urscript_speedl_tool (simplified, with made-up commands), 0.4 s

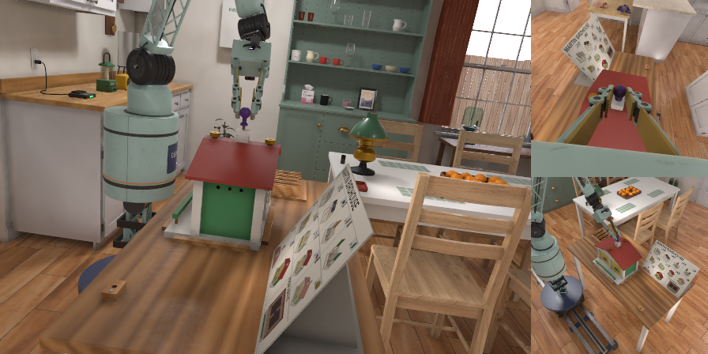R -39 160 1203, 2 68 -73, -100 3 0, 30. Base. Camera 496, 3 28 96, 99 -11 0

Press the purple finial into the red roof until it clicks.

speedl(in_tool([-0.010, 0.001, 0.008, 0.00, 0.00, 0.00]), a=5)
rq_move(255)
set_base([0.000, 0.000, 0.000])
